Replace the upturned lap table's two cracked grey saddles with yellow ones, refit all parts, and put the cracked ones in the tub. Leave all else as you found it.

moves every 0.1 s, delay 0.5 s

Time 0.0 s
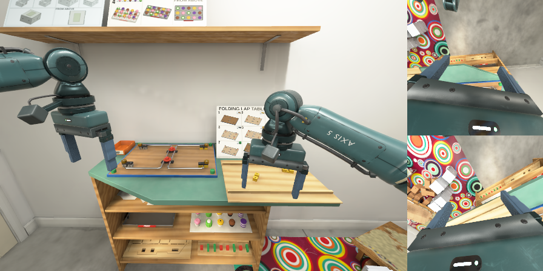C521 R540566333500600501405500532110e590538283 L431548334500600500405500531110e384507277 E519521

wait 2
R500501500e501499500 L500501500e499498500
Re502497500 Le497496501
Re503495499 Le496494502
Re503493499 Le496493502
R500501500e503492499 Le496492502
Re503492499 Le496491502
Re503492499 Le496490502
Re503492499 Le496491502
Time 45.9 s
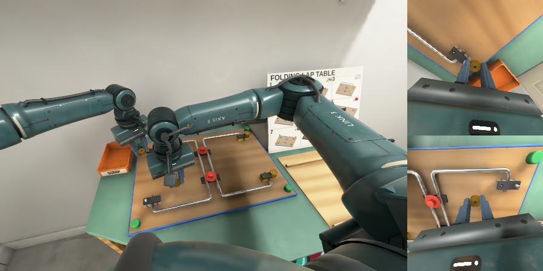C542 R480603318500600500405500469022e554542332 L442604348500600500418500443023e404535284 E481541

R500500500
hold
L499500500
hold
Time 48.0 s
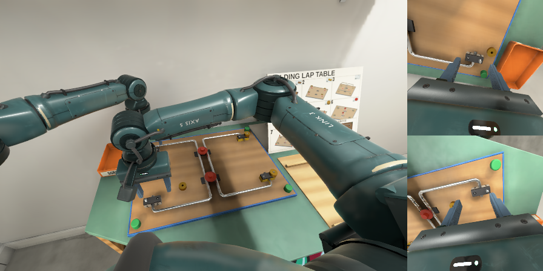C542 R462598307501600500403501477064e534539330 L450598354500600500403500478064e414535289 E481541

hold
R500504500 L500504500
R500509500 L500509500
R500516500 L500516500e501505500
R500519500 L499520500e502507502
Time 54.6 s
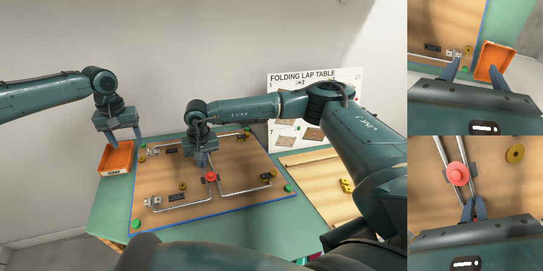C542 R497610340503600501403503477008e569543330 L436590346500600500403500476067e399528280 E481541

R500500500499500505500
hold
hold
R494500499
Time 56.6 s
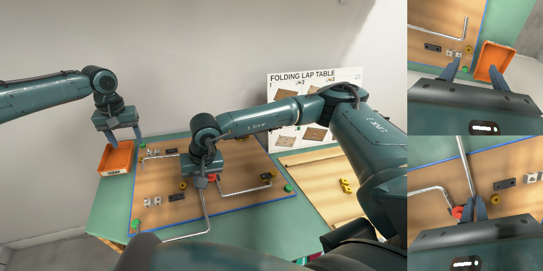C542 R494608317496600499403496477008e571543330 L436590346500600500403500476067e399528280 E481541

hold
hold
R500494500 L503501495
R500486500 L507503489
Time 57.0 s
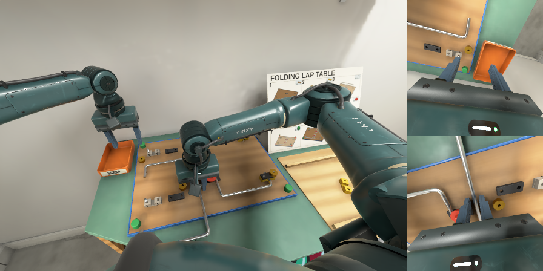C542 R494611317502600500403502477023e567544330 L436590346500600500403500476067e399528280 E481541

R502477501500501500500 L513504481
R506471501500503500540 L519507472
R516477502500508500540 L525509461
R528487503500514500540 L529511454e490500492
R542495504500521500533 L531512451499501500500e493498494
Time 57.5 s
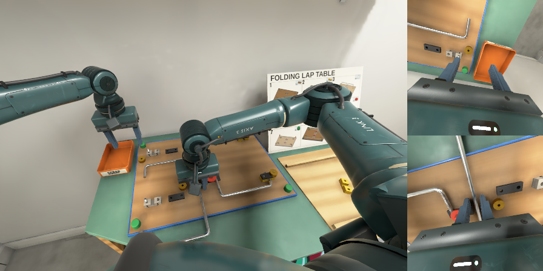C542 R494609317502600500403502477023e567542330 L437591344500600500403500476067e398529279 E481541

R553499505501527500500 L531512453e498498498
R561501506501532500500 L527510458
R564501506500534500500 L522508466
R564501505500534500500 L515505477
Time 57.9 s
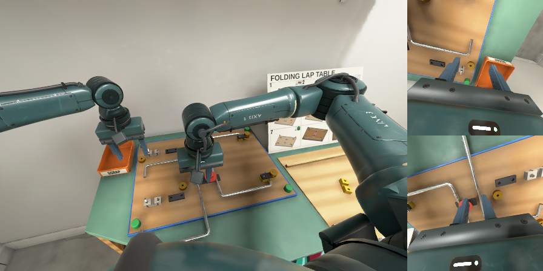C542 R500599318502600500401502486038e576538328 L446594330500600501403500477067e394529276 E481541

R565501504500534499500 L509503486
R565501502500533499500 L504502494
R566500501500534499500 L501501498
R564500500500533500500
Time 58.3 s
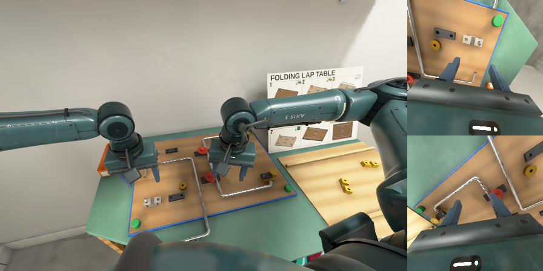C542 R524598321501600500404501529066e602538314 L458599311500600500403500477067e393528276 E481541

R565501499500534500500
R565501498500534499500e514502441 Le500499500
R564500497501533499500e508504446
R563500496500533499500e504503453
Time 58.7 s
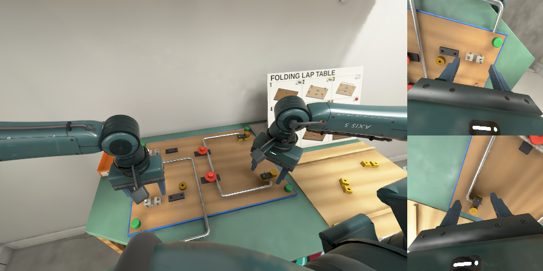C542 R553598322501600500431501573066e622538287 L461600306500600500403500477067e394529276 E481541

R561500496500531500500e500501464
R552501497500527500500e499500474
R541501497500521499500e499500482
R528500499500514499500e499502491
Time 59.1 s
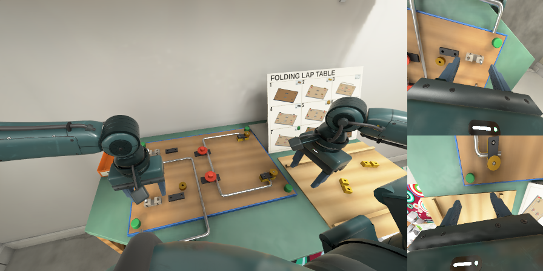C542 R582599322500600500477500597066e629538260 L461600306500600500403500477067e394529276 E481541

R516499499500508499500
R507500500500504499500
hold
hold
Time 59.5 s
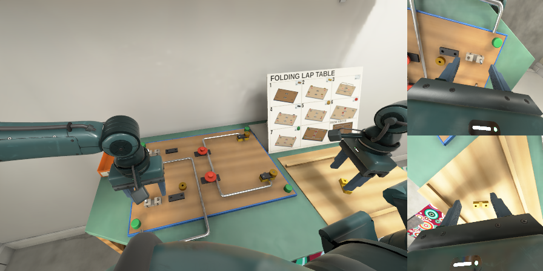C542 R606599320499600500521500598066e629539248 L461600306500600500403500477067e394529276 E481541

R500500500
hold
hold
R501505501500499500500 L500505500
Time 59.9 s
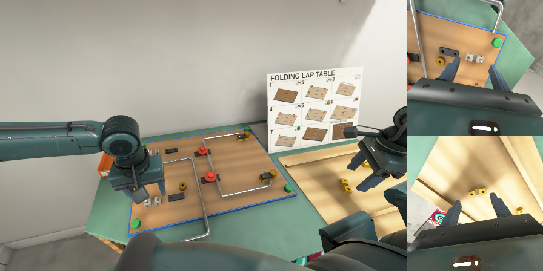C542 R613599320500600500532500595066e629539246 L461600306500600500403500477067e394529276 E481541

R502512502500498500500 L501510500
R502522503500498500500 L501517500
R501528502500498501500 L501522500
R501523501 L501519500
R501514500500500500475 L500511500500500500474
R500507500 L499506500
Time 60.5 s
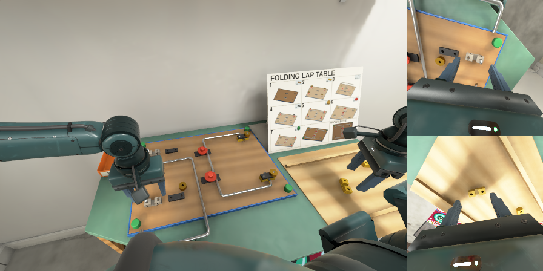C542 R613600320500600500531500595066e629539247 L461602306500600500403500477067e394530277 E481541

R500503501
R500501500
hold
hold
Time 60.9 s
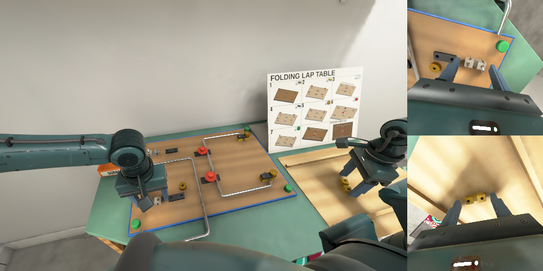C542 R614611321500600500529501596066e629538249 L462610306500600500403500478067e395534278 E481541

hold
L500495500
L500489500
L501480501
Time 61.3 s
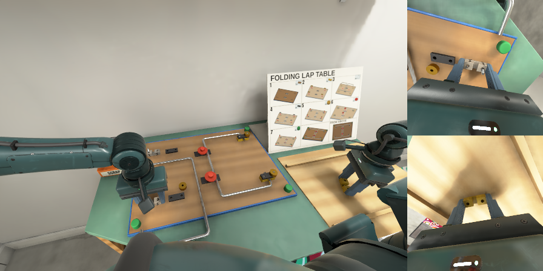C542 R614612321500600500529500596047e629538249 L462611306500600500403500477047e395535278 E481541

L501473502
L504477509
R500500500 L507486519e510492507
R500494501 L512498530e519499514
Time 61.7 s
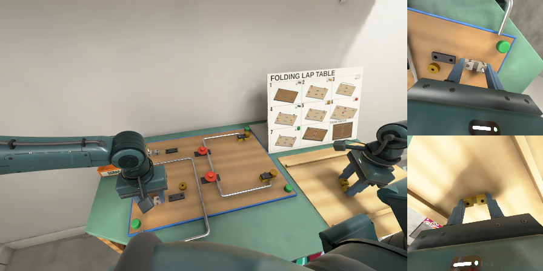C542 R614612321500600500529500596047e629538249 L462608306500600500403500477047e395534277 E481541

R499487501500499500500e500503496 L514506538e524504517
R493480501500497500500 L514512538
R484478501500494500500 L513514534
R470484502500488500500 L508518522
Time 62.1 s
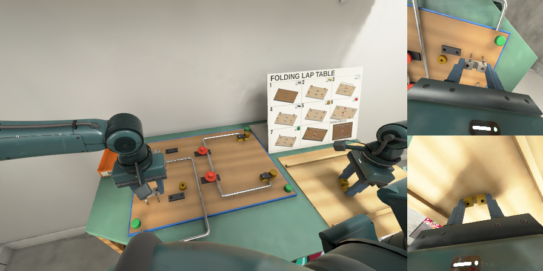C542 R614612321500600500529500596047e629538249 L463599310500600500403500477047e397529278 E481541

R456493503500483500500 L504520511
R444496504500478500500e499501530 L501517504
R436497505500475500500e499502539 L500511501501500500519
R435497504500474500500 L500506500
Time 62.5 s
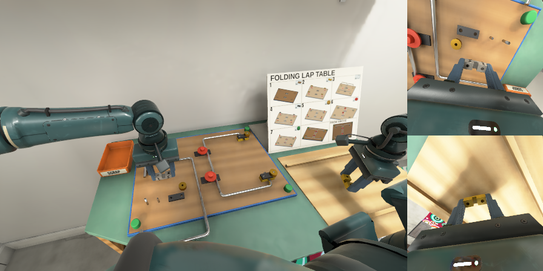C542 R610604321500600500524500597047e629539249 L469603326500600499403500477047e408533286 E481541

R434496502499474501500
R434496501499475501500
R433497500500474501500 L500499500
R434497498500474501500 L500495500
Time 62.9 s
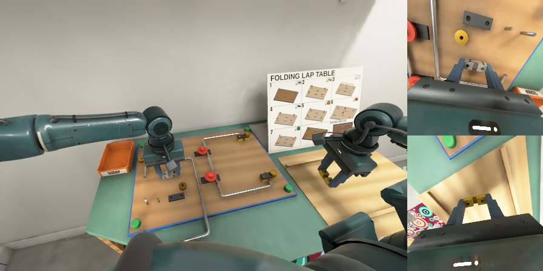C542 R587601323501600500492500600047e629539261 L470610329500600500403500477047e410537287 E481541

R434496496500474501500e463496563 L499489500
R435496494500474501500e455494560 L497481504
R434497493500474501500e447495556 L493476509
R433497491500474501500e439497551 L485477519e498494499
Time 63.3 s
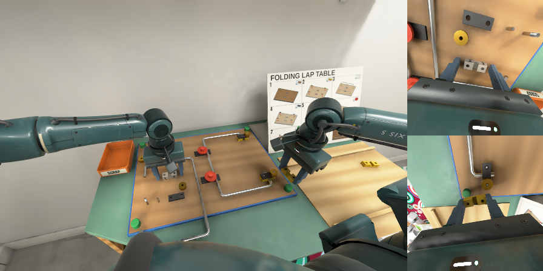C542 R557600323501600500454501589047e622538286 L470610329500600500403500477066e410537287 E481541

R434496490500474501500e436497542 L478481528e499495499
R434496488500474501500e432498535 L473484535e503496501
R434496487500473501500e430498527 L470484539e507496503
R434496486500473501500e429498519 L473486535e509498504
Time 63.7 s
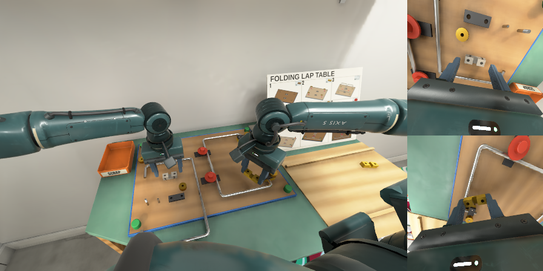C542 R527599321501600500423501564047e602537313 L469604331500600500403500477066e409534287 E481541

R435496486500474501500 L478488528e509499504
R438496487500476501500 L486492518e508497503
R441498487500477501500 L491496511e505499502
R452500490500481501500 L496498506
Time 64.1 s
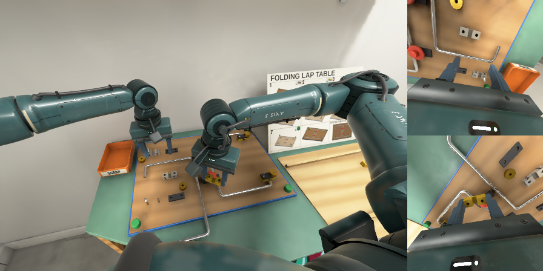C542 R498597315501600500404501528047e572536329 L458595345500600500403500477066e411531287 E481541

R466504493500487501500
R481509497500492501500
R493511500
R499507501
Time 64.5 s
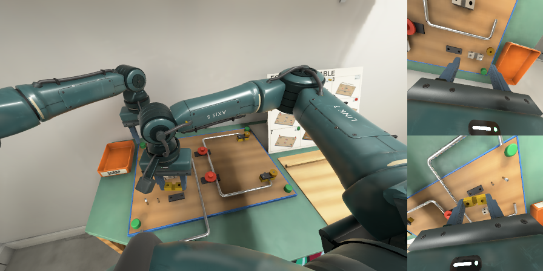C542 R471595308501600500400501490047e542535331 L450591354500600500403500477066e414531288 E481541

hold
hold
R500500500
hold
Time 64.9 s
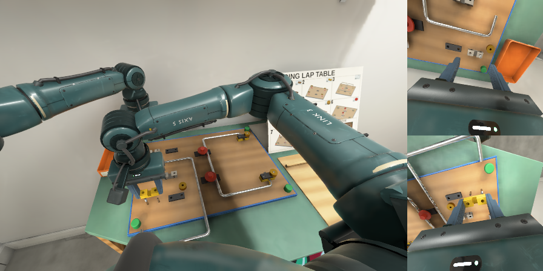C542 R461598306500600500403500477047e533537330 L450591354500600500403500477066e414531289 E481541

hold
R499504499
R499507498
R499506499
R500504500500499500500
R500502501
R500501502
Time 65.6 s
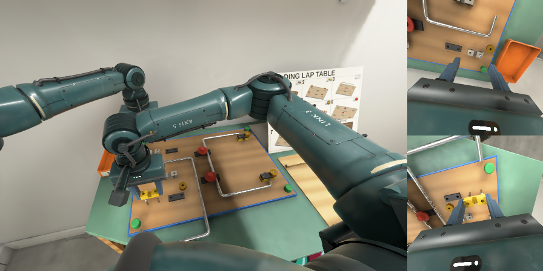C542 R461599306500600500403500477047e533538330 L450591354500600500403500477066e414531289 E481541

R499500501
R499501499
R499501498
R500501497
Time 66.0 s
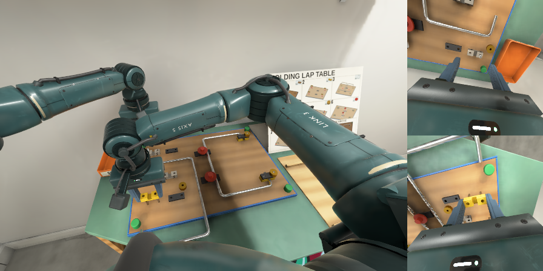C542 R461602306500600500403500476047e532539330 L450591354500600500403500477066e414531289 E481541

R501501497499500500500
R502501498
R502502500
R501502501
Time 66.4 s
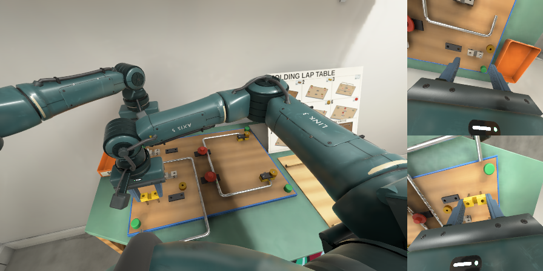C542 R460602306500600500403500477047e532539330 L450591354500600500403500477066e414531289 E481541

R500503501
R499503500
hold
hold
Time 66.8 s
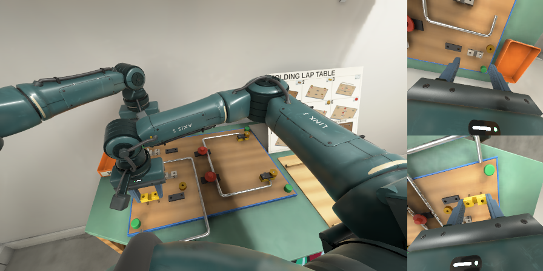C542 R461602306499600500403499477047e533539330 L450591354500600500403500477066e414531289 E481541

hold
R500503500
R500506500
R500506500
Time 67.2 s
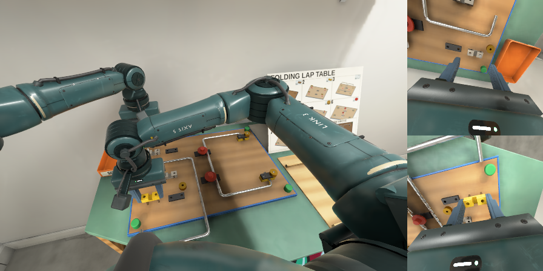C542 R461603306500600500403500477047e532540330 L450591354500600500403500477066e414531289 E481541

R500505500
R500503500
hold
hold
R500505500
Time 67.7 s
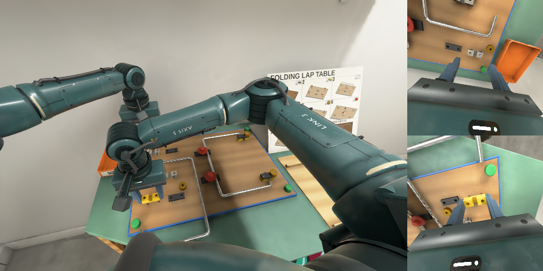C542 R461605306500600500403500477047e532541329 L450591354500600500403500477066e414531289 E481541

R500509500
R500510500
R500509500500500500519
R499506500
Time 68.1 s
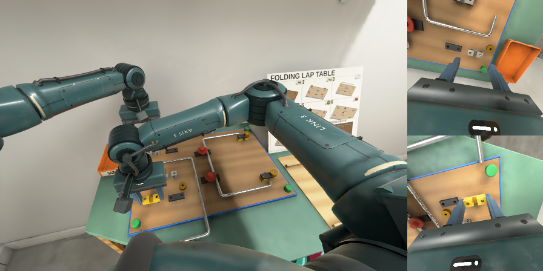C542 R461606306500600500403500477047e532541329 L450591354500600500403500477066e414531289 E481541

hold
R500500500
hold
hold
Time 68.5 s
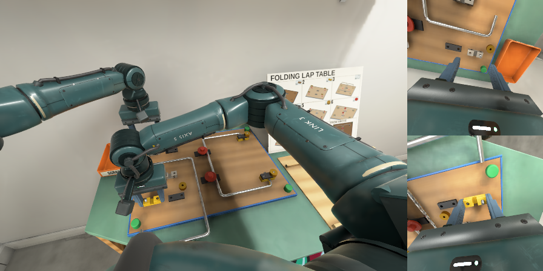C542 R461609306500600500403500477047e532543329 L450591354500600500403500477066e414531289 E481541

R500493500 L500504500
R500486500 L500509500
R502477501500501500500 L500515500
R507473502500504500500 L500518500
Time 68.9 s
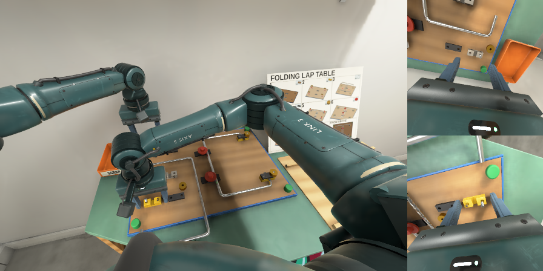C542 R461610306500600500403500477066e532544329 L450591354500600500403500477066e414531289 E481541

R518479504500509500500 L500516500
R530490505500515499500 L500511500
R542496508500522499500
R553499511500528500500
